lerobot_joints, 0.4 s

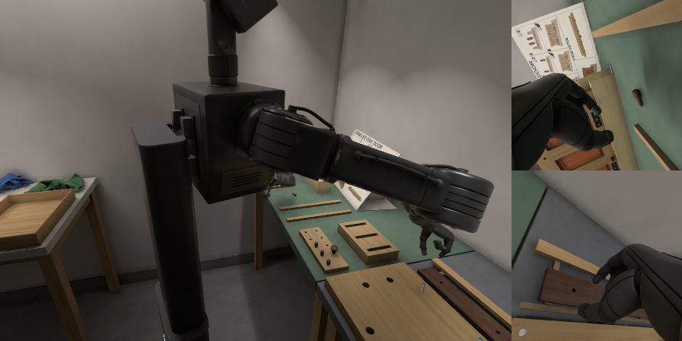R joints 70 40 -100 85 37 -77 98, 571 -278 113, -9 -12 -99, 77 -63 1, 19, tips 13 17 105, 13 61 105, 5 37 62, -9 34 55, -18 33 50. L joints 46 60 -100 102 -31 -64 52, 494 356 84, 50 73 -47, -82 57 0, 14, tips 12 -21 105, 13 -59 105, 6 -36 62, -9 -33 56, -18 -33 50. Torso joints 925. Base. Camera -176 -585 640, 43 81 -39, 88 -47 0
{"right_j1.pos": 70.1, "right_j2.pos": 40.2, "right_j3.pos": -100.2, "right_j4.pos": 84.9, "right_j5.pos": 36.9, "right_j6.pos": -76.9, "right_j7.pos": 98.5, "right_grip.pos": 24, "right_thumb_x.pos": 13.1, "right_thumb_y.pos": 17.0, "right_thumb_z.pos": 104.8, "right_index_x.pos": 12.9, "right_index_y.pos": 61.1, "right_index_z.pos": 105.3, "right_middle_x.pos": 5.4, "right_middle_y.pos": 36.9, "right_middle_z.pos": 61.9, "right_ring_x.pos": -8.6, "right_ring_y.pos": 33.9, "right_ring_z.pos": 55.4, "right_little_x.pos": -18.3, "right_little_y.pos": 33.0, "right_little_z.pos": 50.2, "left_j1.pos": 46.1, "left_j2.pos": 59.6, "left_j3.pos": -100.2, "left_j4.pos": 102.0, "left_j5.pos": -31.0, "left_j6.pos": -64.3, "left_j7.pos": 51.7, "left_grip.pos": 18, "left_thumb_x.pos": 12.3, "left_thumb_y.pos": -20.7, "left_thumb_z.pos": 104.8, "left_index_x.pos": 12.5, "left_index_y.pos": -58.5, "left_index_z.pos": 105.2, "left_middle_x.pos": 5.6, "left_middle_y.pos": -36.4, "left_middle_z.pos": 62.2, "left_ring_x.pos": -8.8, "left_ring_y.pos": -33.4, "left_ring_z.pos": 55.6, "left_little_x.pos": -17.9, "left_little_y.pos": -32.8, "left_little_z.pos": 50.3, "t1.pos": 925.3, "forward.pos": 0.0, "left.pos": 0.0, "turn_left.pos": 0.0}

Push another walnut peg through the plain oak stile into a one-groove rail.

{"right_j1.pos": 70.1, "right_j2.pos": 40.3, "right_j3.pos": -100.2, "right_j4.pos": 85.0, "right_j5.pos": 36.9, "right_j6.pos": -76.9, "right_j7.pos": 98.5, "right_grip.pos": 24, "right_thumb_x.pos": 13.2, "right_thumb_y.pos": 16.7, "right_thumb_z.pos": 104.8, "right_index_x.pos": 12.8, "right_index_y.pos": 61.5, "right_index_z.pos": 105.1, "right_middle_x.pos": 5.4, "right_middle_y.pos": 37.1, "right_middle_z.pos": 61.7, "right_ring_x.pos": -8.6, "right_ring_y.pos": 34.0, "right_ring_z.pos": 54.9, "right_little_x.pos": -18.2, "right_little_y.pos": 33.0, "right_little_z.pos": 50.3, "left_j1.pos": 46.7, "left_j2.pos": 48.8, "left_j3.pos": -92.8, "left_j4.pos": 93.7, "left_j5.pos": -11.5, "left_j6.pos": -70.8, "left_j7.pos": 52.0, "left_grip.pos": 17, "left_thumb_x.pos": 12.2, "left_thumb_y.pos": -20.7, "left_thumb_z.pos": 104.8, "left_index_x.pos": 12.3, "left_index_y.pos": -58.3, "left_index_z.pos": 105.2, "left_middle_x.pos": 5.6, "left_middle_y.pos": -36.6, "left_middle_z.pos": 61.7, "left_ring_x.pos": -8.9, "left_ring_y.pos": -33.5, "left_ring_z.pos": 55.2, "left_little_x.pos": -17.7, "left_little_y.pos": -32.9, "left_little_z.pos": 50.3, "t1.pos": 925.3, "forward.pos": 0.0, "left.pos": -0.1, "turn_left.pos": 0.0}
